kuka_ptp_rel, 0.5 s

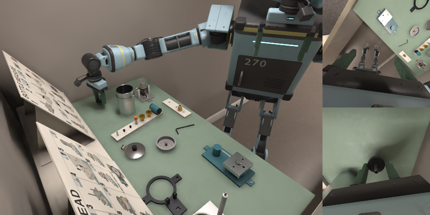R joints 71 65 -27 41 60 -94 -15, 419 -744 47, -1 0 -100, -32 -95 0, 47. L joints 135 4 -71 75 -71 115 -101, 432 -16 400, 0 0 -100, 0 -100 0, 110. Torso joints 451. Camera 1119 -110 666, -73 -31 -61, -37 93 -3

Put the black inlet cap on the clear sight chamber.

R: PTP_REL {A1 -24.26, A2 26.08, A3 -2.42, A4 33.63, A5 31.62, A6 8.82, A7 -4.72}
R: GRIP(37.9)
L: PTP_REL {A1 -0.14, A2 0.06, A3 -0.05, A4 -0.02, A5 -0.07, A6 -0.04, A7 -0.13}
